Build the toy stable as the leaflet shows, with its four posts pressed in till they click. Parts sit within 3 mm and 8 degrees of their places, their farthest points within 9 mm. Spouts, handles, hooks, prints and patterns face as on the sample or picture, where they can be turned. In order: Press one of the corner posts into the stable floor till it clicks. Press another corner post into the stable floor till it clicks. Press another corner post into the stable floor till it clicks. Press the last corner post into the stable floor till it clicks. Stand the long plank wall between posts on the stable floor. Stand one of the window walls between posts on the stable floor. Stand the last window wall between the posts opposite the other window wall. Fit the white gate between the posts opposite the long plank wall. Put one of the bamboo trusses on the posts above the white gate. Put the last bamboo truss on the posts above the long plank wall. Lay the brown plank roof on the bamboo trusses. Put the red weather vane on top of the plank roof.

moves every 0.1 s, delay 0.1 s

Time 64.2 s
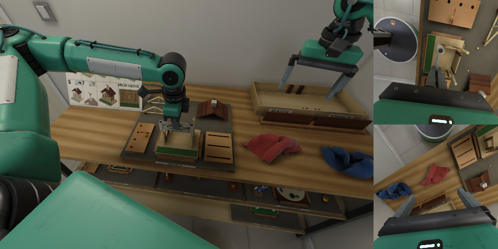C546 R589563349500600500410500544110e635524269 L494600349500600500515500599004e401535349

hold
L501500499
hold
L501501499
L501502498
L500505498
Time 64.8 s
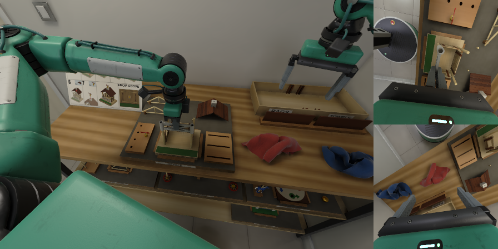C546 R589563349500600500410500544110e635524269 L495601349500600500515500599004e402535349

L500506499
L500504499
hold
hold
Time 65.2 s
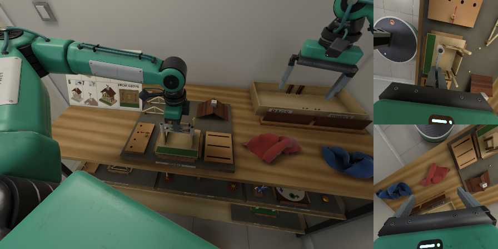C546 R589563349500600500410500544110e635524269 L495603349500600500515500599004e402536350

hold
L500509499
L500520499
L500528499e506509504
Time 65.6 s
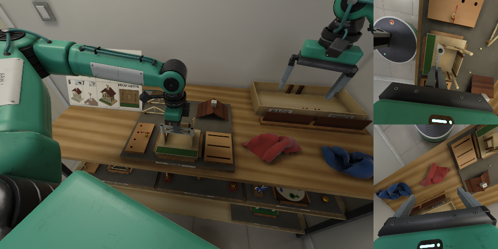C546 R589563349500600500410500544110e635524269 L495608349500600500515500599004e402538350

L500530499
L500529498
L500526498
L499520499
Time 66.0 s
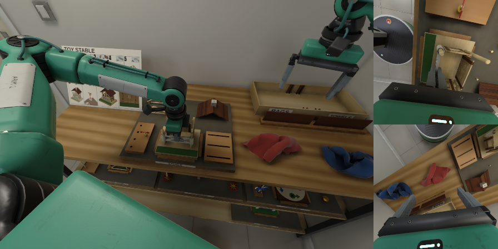C546 R589563349500600500410500544110e634524269 L495619349500600500515500599004e404541351

L500512499
L500506499
L500501499500499501500
hold
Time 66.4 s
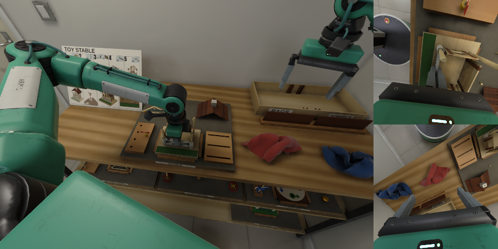C546 R589563349500600500410500544110e635524269 L495624349500600500515500599004e405544352

hold
L500499499500500500500
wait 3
L500499499500500500526
hold
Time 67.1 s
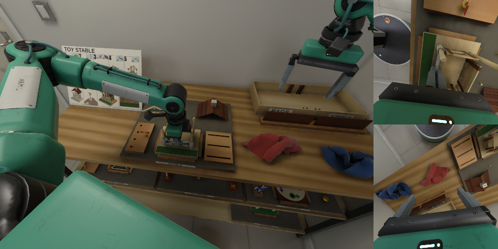C546 R589563349500600500410500544110e634524269 L495624349500600500514500599004e404544352

hold
hold
hold
L500487499
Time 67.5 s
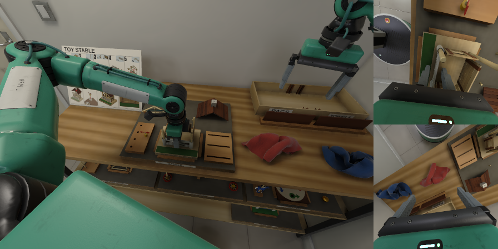C546 R589563349500600500410500544110e634524269 L495624349500600500514500599030e404544352

L500473499
L498460503
L495453509
L488459521e487484490
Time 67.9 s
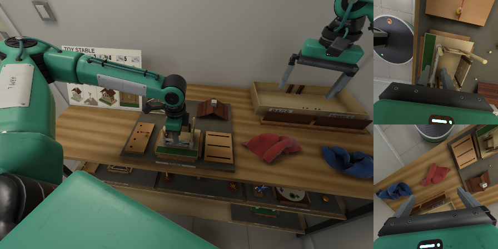C546 R589563349500600500410500544110e634524269 L494611350500600500514500599030e401539350

L480472534
L475488542
L473500544
L473506545
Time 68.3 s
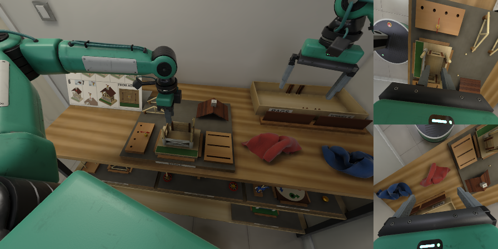C546 R589563349500600500410500544110e635524269 L485601366500600499514500599030e393538345

L474508545
L474509545e496504498
L474510545e499504500
L475513543e502504502
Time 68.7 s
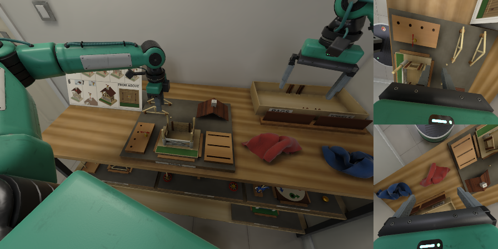C546 R589563349500600500410500544110e635524269 L474605386500600499514501599030e390541343

L477518538
L484521526
L492521513
L498513504
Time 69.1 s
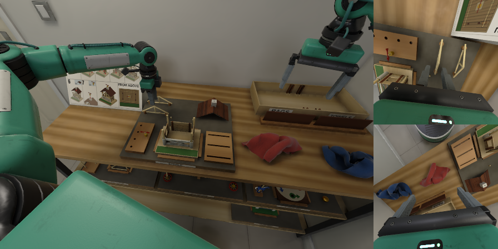C546 R589563349500600500410500544110e635524269 L465612400500600499514501599030e391543344

L501504499
L501500498
hold
hold
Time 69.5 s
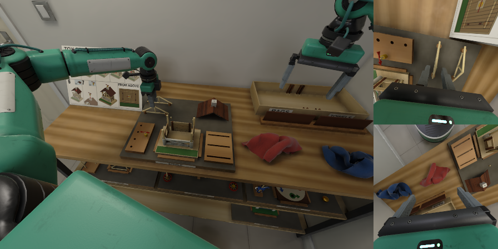C546 R589563349500600500410500544110e635524269 L465616401500600500514500599030e392544344

hold
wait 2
L502498498
hold
hold
